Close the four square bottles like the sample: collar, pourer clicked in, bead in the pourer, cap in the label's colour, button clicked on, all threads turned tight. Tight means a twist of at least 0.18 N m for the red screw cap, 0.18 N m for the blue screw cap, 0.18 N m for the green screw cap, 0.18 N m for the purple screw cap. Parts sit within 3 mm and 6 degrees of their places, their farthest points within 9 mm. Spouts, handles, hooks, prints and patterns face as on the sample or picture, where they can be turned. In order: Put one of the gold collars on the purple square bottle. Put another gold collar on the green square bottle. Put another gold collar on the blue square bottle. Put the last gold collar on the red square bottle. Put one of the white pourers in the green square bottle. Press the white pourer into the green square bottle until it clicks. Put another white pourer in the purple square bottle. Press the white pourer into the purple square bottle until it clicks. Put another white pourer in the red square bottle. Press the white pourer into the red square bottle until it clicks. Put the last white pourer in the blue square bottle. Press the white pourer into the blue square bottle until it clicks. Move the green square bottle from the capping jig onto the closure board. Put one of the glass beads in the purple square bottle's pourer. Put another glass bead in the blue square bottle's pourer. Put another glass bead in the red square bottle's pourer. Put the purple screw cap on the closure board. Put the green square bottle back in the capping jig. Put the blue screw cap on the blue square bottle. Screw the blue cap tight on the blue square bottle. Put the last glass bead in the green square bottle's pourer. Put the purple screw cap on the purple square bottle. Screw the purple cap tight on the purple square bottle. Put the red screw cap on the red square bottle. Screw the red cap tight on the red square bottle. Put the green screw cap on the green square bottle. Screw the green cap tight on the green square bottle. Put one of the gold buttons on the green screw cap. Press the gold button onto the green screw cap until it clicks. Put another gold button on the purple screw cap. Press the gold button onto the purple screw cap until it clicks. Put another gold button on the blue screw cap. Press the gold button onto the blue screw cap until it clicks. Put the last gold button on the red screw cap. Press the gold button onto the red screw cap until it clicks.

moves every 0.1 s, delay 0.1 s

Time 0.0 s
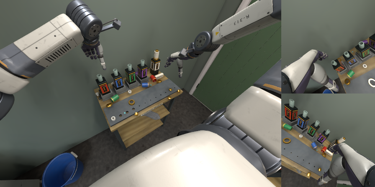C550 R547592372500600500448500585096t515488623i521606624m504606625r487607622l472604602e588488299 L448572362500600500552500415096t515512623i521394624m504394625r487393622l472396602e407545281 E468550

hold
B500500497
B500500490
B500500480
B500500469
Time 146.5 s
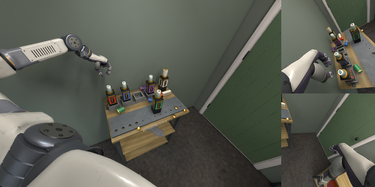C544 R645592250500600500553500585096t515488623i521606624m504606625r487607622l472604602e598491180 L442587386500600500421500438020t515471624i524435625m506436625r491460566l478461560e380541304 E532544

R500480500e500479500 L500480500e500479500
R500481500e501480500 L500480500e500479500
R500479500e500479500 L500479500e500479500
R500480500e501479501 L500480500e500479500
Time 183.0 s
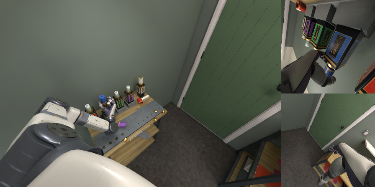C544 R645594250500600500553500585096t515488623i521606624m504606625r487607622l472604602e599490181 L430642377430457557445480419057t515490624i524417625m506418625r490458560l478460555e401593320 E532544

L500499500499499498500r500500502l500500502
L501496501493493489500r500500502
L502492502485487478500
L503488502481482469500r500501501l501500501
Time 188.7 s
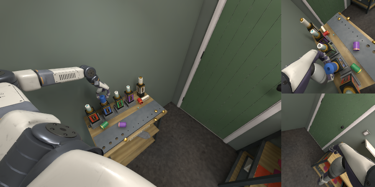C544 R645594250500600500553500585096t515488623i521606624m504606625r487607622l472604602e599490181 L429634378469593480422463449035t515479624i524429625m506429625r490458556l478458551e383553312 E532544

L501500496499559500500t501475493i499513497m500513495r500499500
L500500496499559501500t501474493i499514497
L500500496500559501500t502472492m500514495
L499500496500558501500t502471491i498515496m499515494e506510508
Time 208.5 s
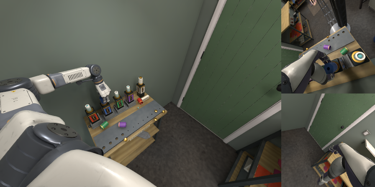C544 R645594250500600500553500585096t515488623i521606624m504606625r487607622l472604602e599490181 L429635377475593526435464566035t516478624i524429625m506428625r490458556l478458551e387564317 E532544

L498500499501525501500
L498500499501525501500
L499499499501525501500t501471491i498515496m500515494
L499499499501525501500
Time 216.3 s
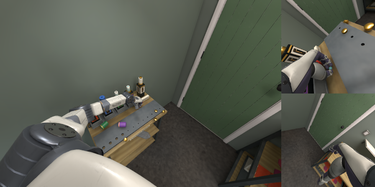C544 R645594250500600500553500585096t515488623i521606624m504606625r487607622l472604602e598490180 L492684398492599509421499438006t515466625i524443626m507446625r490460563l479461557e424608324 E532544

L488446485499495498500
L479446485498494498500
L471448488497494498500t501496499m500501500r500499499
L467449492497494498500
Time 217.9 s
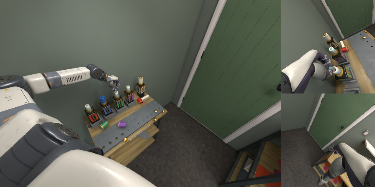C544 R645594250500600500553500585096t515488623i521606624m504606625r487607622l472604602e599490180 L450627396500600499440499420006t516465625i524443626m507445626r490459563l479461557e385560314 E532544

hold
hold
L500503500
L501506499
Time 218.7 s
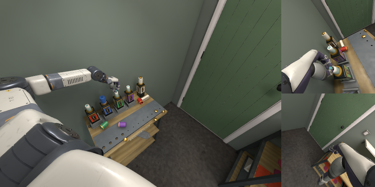C544 R645594250500600500553500585096t515488623i521606624m504606625r487607622l472604602e599490181 L450631395499600499440499420006t516465625i524443626m507445626r490459563l479461557e385561315 E532544

L500503500
hold
hold
L500500500t500498500i499501500m500501500
L500499500t499500500i500501500m500501500
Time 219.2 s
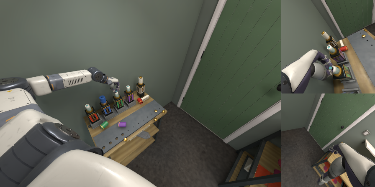C544 R645594250500600500553500585096t515488623i521606624m504606625r487607622l472604602e599490181 L450632395499600500440499420006t516465625i524443626m507445626r490459563l479461557e385562315 E532544

Lt500502500i500498500m500498500
L500497499t500504500i500496500m500495500
L503491495500499501500t500510499i500489499m500486499r500500501l500500501
L508487489499497502500t500520499i500480499m500477499r500500502l500500502
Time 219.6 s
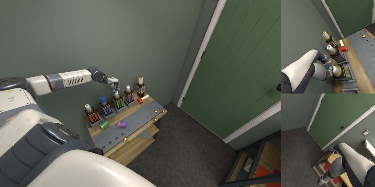C544 R645594250500600500553500585096t515488623i521606624m504606625r487607622l472604602e599490180 L450631395499600499440499420010t515467625i524441626m507443626r490459563l479461557e385562315 E532544

L516495474498492505500t500516500i500483500
L522509461497488508500r500500502
L523524456496484510500r500501501l500500501
L520533459496482510500r500501501
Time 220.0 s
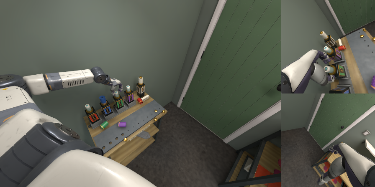C544 R645594250500600500553500585096t515488623i521606624m504606625r487607622l472604602e599490181 L456630385493600496448493415049t515486625i524421625m507421625r490459565l479461559e385560314 E532544

L518540463496481511500e517550508
L516543465496480512500
L515545467496480512500
L514547468495481512500
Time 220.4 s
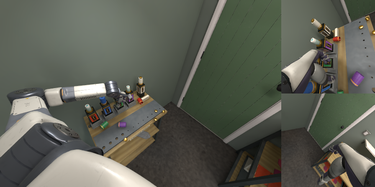C544 R645594250500600500553500585096t515488623i521606624m504606625r487607622l472604602e599490181 L463645369480597487474482405051t515486625i524421626m507420625r490460566l479461559e391578317 E532544

L512547471496484511500
L510546474497486510500
L506537482498490507500
L504525489498494504500
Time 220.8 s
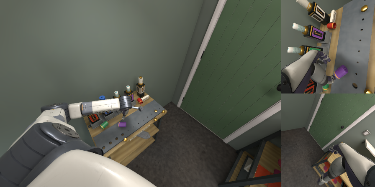C544 R645594250500600500553500585096t515488623i521606624m504606625r487607622l472604602e599490181 L467664356470592476501475403051t515486625i524421626m507420625r490460566l479461559e404600317 E532544

L501513495499497502500
hold
hold
L500500500
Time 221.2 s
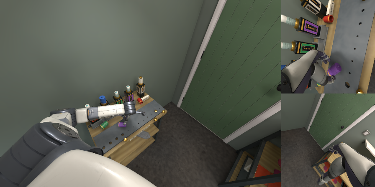C544 R645594250500600500553500585096t515488623i521606624m504606625r487607622l472604602e599490181 L468671353468591473508474404051t515486625i524421626m507420625r490460566l479461559e408605316 E532544

hold
L499505499500502500500
L498515498500506500500
L497522496500507500500
L497522496
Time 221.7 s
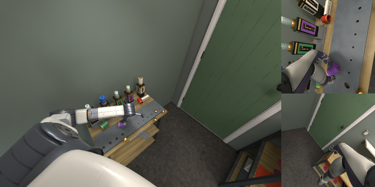C544 R645594250500600500553500585096t515488623i521606624m504606625r487607622l472604602e599490181 L468675352466591474503474404051t515486625i524421626m507420625r490460566l479461559e407605315 E532544

L497518497
L498513499
L499507499
hold
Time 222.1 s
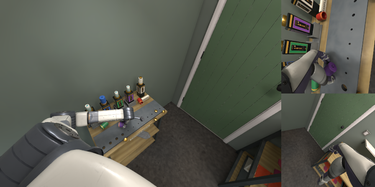C544 R645594250500600500553500585096t515488623i521606624m504606625r487607622l472604602e599490181 L467682351466591475501474404051t515486625i524421626m507420625r490460566l479461559e407607313 E532544

L500500500
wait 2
Lt500494500i500505500m499505501
hold
Li500506500m500505500
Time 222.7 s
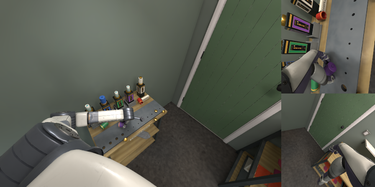C544 R645594250500600500553500585096t515488623i521606624m504606625r487607622l472604602e599490181 L467682351466591475501474403045t515484625i524423626m506423626r490460566l479461559e407607313 E532544

Lt500495500i500506500m500506500
Lt500495500i500506500m500506500
Lt500495500i500506500m500506500
Lt500496499i499503499m500502499
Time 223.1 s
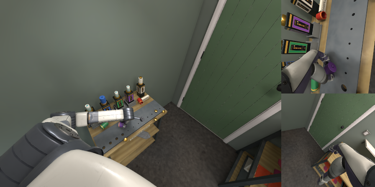C544 R645594250500600500553500585096t515488623i521606624m504606625r487607622l472604602e599490181 L467682351466591475501474403035t515480625i524429626m506429626r490460566l479461559e407607313 E532544

Lt501487497i499506499m500505498r500500498l500500498
Lt501478494i499509497m500508496r500500497
Lt502477494i499511497m500510496r500500497l501500497
L501494501t502477494i498513497m499511496r500500497
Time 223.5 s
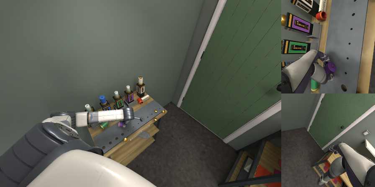C544 R645594250500600500553500585096t515488623i521606624m504606625r487607622l472604602e599490181 L467682351466591475501474403033t515478624i524430625m507430625r490460564l478461558e407607313 E532544

L502484503501500499500r500500497l501499498
L504470510505495495500r500500497l501499498
L504458519512487489500r500500497l500500498e488484504
L504452526518481485500l500500498e485483502
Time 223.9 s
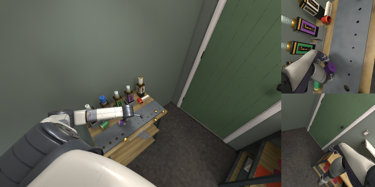C544 R645594250500600500553500585096t515488623i521606624m504606625r487607622l472604602e599490181 L468674354472593478505479402032t515478624i523430626m506430625r490460560l479460555e406605314 E532544

L503453528521478482500r500499497l500500498
L503458527522477481500
L503461527523476481500l500499498
L503463526523476481500
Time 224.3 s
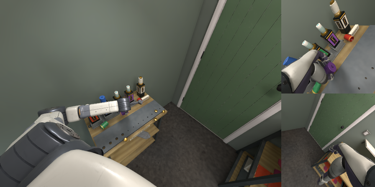C544 R645594250500600500553500585096t515488623i521606624m504606625r487607622l472604602e599490181 L471655367500600504533503406032t515478624i523430626m506430625r491459557l479460552e401600314 E532544

L503466525522477481500m500511497r499499499
L504468525523477481500e507512496
L504469526523477481500
L504470527523477481500r500498499l500499500
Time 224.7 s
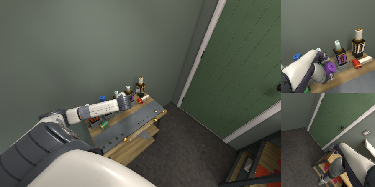C544 R645594250500600500553500585096t515488623i521606624m504606625r487607622l472604602e599490181 L473640379520590539565518426032t515478624i523430626m506430625r490458556l478459551e402603311 E532544

L503471529522477481500
L504470532523477480500
L503470536523476480500e536520507
L502474538521478482500e537515511
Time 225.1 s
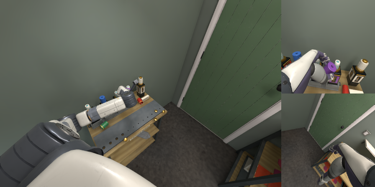C544 R645594250500600500553500585096t515488623i521606624m504606625r487607622l472604602e599490181 L474627393523565572590514458032t515478624i523430626m506430626r490457555l478458551e411612311 E532544

L499482540519481485500e535510512
L496492535515485488500
L494501524509491492500
L495505512505495496500
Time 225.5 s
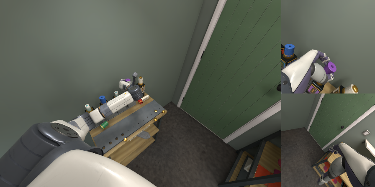C544 R645594250500600500553500585096t515488623i521606624m504606625r487607622l472604602e598490181 L473620408514542590599502484032t515478624i523430626m506430626r490457555l478458551e425617315 E532544

L497503504
hold
hold
hold
L500503499499502497500
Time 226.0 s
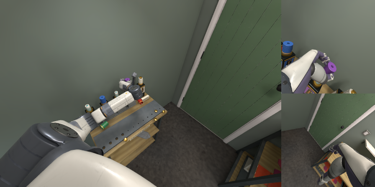C544 R645594250500600500553500585096t515488623i521606624m504606625r487607622l472604602e599490181 L472621411512539591599500487032t515478624i523430626m506430626r490457555l478458551e428618315 E532544

L499506499498503495500
L499507499499503495500
L500508499499502497500
L500508499
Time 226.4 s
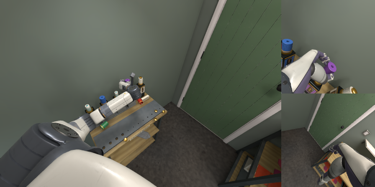C544 R645594250500600500553500585096t515488623i521606624m504606625r487607622l472604602e599490181 L472623410517540590599494484032t515478624i523430626m506430626r490457555l478458551e426618314 E532544

L500509500500501499500
L500511500e502506494
L500514500e507510491
L501515499e507509491
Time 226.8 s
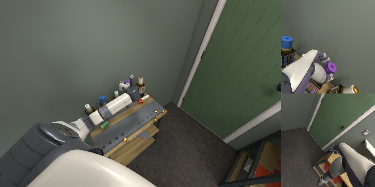C544 R645594250500600500553500585096t515488623i521606624m504606625r487607622l472604602e599490181 L472626410519539590598493482032t515478624i523430626m506430626r490457555l478458551e425620312 E532544

L501514499e505506494
L501512500e504505495
L500511500e506506494
L500508500e506506493
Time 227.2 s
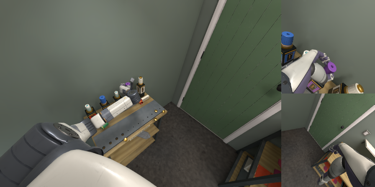C544 R645594250500600500553500585096t515488623i521606624m504606625r487607622l472604602e599490181 L472632410519539590598493483032t515478624i523430626m506430626r490457555l478458551e428623309 E532544

L500505500e506506494
L500503500
L500502500
hold
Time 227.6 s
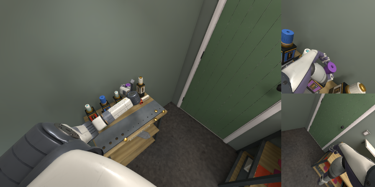C544 R645594250500600500553500585096t515488623i521606624m504606625r487607622l472604602e599490181 L472634410519539590598493482032t514478624i523431626m506430626r490457555l478458551e430625307 E532544

L500502500499500500500
hold
hold
L500500500500500500500
hold
hold
hold
L500500500
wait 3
L500500500500500500500t502484496i500508498m499508497
Lt501495499i500502499m500502499
Lt500501500i500499500m500499500
Lt500503500i499497500m500497500
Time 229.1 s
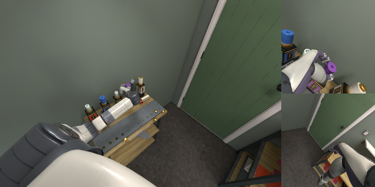C544 R645594250500600500553500585096t515488623i521606624m504606625r487607622l472604602e599490181 L472634410519539590598494482034t514479624i524430625m506429626r490457555l478458551e430625307 E532544

Lt500505500i499494500m500494500
Lt501509500i500490500m500491500r500501502l500500503
Lt501505500i500493500m500494500r500502506l501502505
Lr500502504l501503504
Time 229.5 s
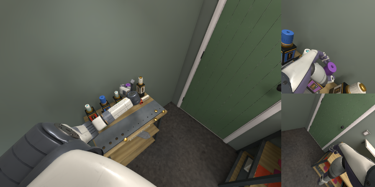C544 R645594250500600500553500585096t515488623i521606624m504606625r487607622l472604602e599490181 L472634410519539590598494482050t515486625i523421626m506421626r490458557l478458553e430625307 E532544

L500500500497500500500t500499500r500501506l501502504
L499499501487501500500i500501500r500501505l500501504
L499497503476504500500l500500503
L499495505466507500500r500500502e505484526
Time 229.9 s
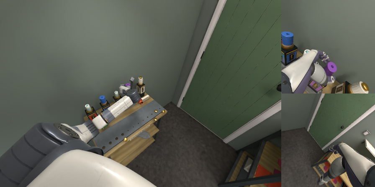C544 R645594250500600500553500585096t515488623i521606624m504606625r487607622l472604602e599490181 L472634410520550584598491482051t515486624i523420626m506420626r490460564l478461558e430624308 E532544

L499494507459510500500r500500501e509477536
L498494508456514501500e514471541
L499496508456517501500e518467541
L500497507461518501500e518465537
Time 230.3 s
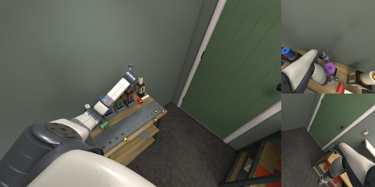C544 R645594250500600500553500585096t515488623i521606624m504606625r487607622l472604602e599490181 L472633411529587540595480475050t515486624i523421626m506420626r490460566l478461559e434616321 E532544

L500498506467518500500
L499499505475518498500
L499499504481516497500
L499500502490510498500
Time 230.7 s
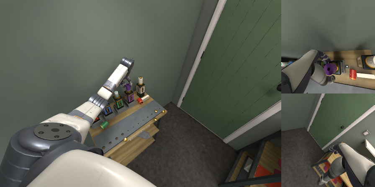C544 R645594250500600500553500585096t515488623i521606624m504606625r487607622l472604602e599490181 L472633412534594491586465464050t515486624i523421626m506420626r490460566l478461559e440603334 E532544

hold
hold
hold
L500500500500500501500t500495500i500505500m500506500
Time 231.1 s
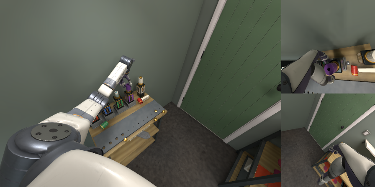C544 R645594250500600500553500585096t515488623i521606624m504606625r487607622l472604602e599490181 L472633412535592484584462461050t515486624i523421626m506420626r490460566l478461559e442600336 E532544

L500500500500501501500
L501500501500502500500t500495500i500505500m500506500
Lt500501500i500506500m500506500
L500500500500501500500t500501500i500506500m500506500
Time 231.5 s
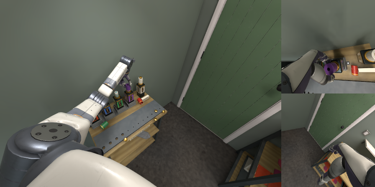C544 R645594250500600500553500585096t515488623i521606624m504606625r487607622l472604602e599490181 L472633412534593483583462459040t515482625i523426626m506427626r490460566l478461559e442599336 E532544

L499500500500502500500i500506500m500506500
Lt501493499i500503499m500503498
L501500500500504500500t501480496i499507498m500507497r500500498l501500498
L501500501500517500500t502469492i499512496m500511495r500500497
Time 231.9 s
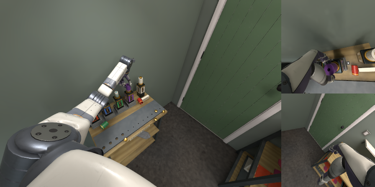C544 R645594250500600500553500585096t515488623i521606624m504606625r487607622l472604602e599490180 L472633412533593483582462458037t515483624i524430626m506431625r490460566l478461559e442599336 E532544

L501500502500532500500t502469491i499515495m499514494r500500497l501500497
L502500503500547500500t502469491i498516496m499516494r500500497
L503500503500556499500r500500497l501500498
L503500502500559499500m500516494r500500497l500500498
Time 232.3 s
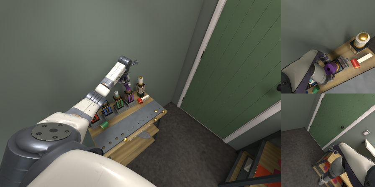C544 R645594250500600500553500585096t515488623i521606624m504606625r487607622l472604602e599490181 L472633412520593469551463422035t515480624i524430625m506430625r490460562l479461556e438598336 E532544

L503500501500560499500r500500497l500500498
L504500500499562500500
L504500500499561500500r500499498l500499498
L504501499499561500500
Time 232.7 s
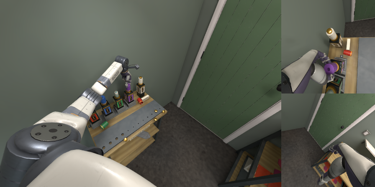C544 R645594250500600500553500585096t515488623i521606624m504606625r487607622l472604602e599490181 L472633413489593464474463411035t515480624i523430625m506430625r491460559l479461554e433595337 E532544

L503500498499561499500
L503500497499561500500r499499499l500499499
L502501496499561500500
L501501496499562501500
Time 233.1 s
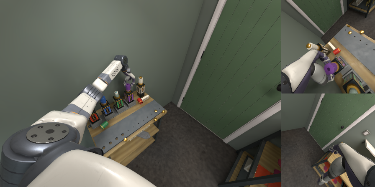C544 R645594250500600500553500585096t515488623i521606624m504606625r487607622l472604602e599490181 L473633413466593485415463462035t515480624i523430625m506430625r490459557l478459552e436591339 E532544

L500501496500560501500r500499499l500499499
L499501496500561501500
L498500496499561501500
L497501496499562501500
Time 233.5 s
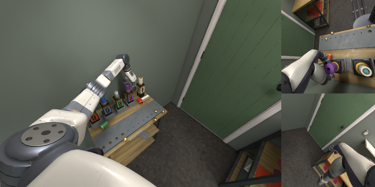C544 R645594250500600500553500585096t515488623i521606624m504606625r487607622l472604602e599490181 L473634412467593517416463540035t515480624i523430625m506430625r490458556l478458551e440586343 E532544

L497501497500561501500
L496500498501561501500
L495500499501560502500
L495500500501553502500
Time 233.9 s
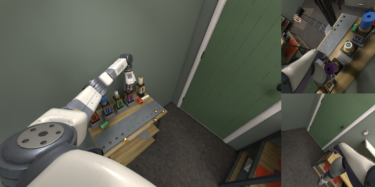C544 R645594250500600500553500585096t515488623i521606624m504606625r487607622l472604602e599490181 L473634411492593536477463590035t515480624i523430625m506430625r490458556l478458551e444583344 E532544

L497500501501542501500e492493501
L498500501501525501500
hold
hold
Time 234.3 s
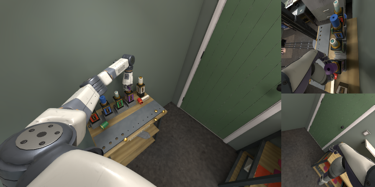C544 R645594250500600500553500585096t515488623i521606624m504606625r487607622l472604602e599490181 L473634411510593536524463590035t515480624i523430625m506430625r490458556l478458551e442581345 E532544

Lt501470491r500499500
hold
hold
hold
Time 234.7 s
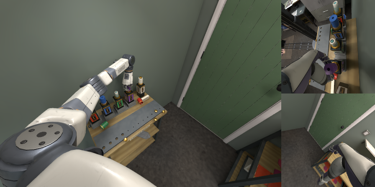C544 R645594250500600500553500585096t515488623i521606624m504606625r487607622l472604602e599490181 L473634411509593535524463590035t514480624i523430625m506430625r490457556l478458551e442581345 E532544

L501500501
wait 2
L501500501501499499500t501484497i499508498m500509497
L501500501501498499500t500501500i500501500m500501500
L501500501501494500500t500502500i500498500m500498500
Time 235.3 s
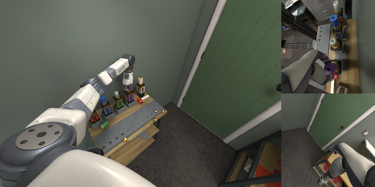C544 R645594250500600500553500585096t515488623i521606624m504606625r487607622l472604602e599490181 L473634411509593535523463590035t514480624i524430626m506430625r490457556l478458551e442581345 E532544

L501500501501489500500t500504500i500496500m500496500
L502500501501478500500t501505500i500492500m500492500r500501502l500501501
L503500501500468500500t501503500i500492500m500493500r500500504l501503503
L503500501500457500500t501501500i500496500m500496500r500501504l500501504
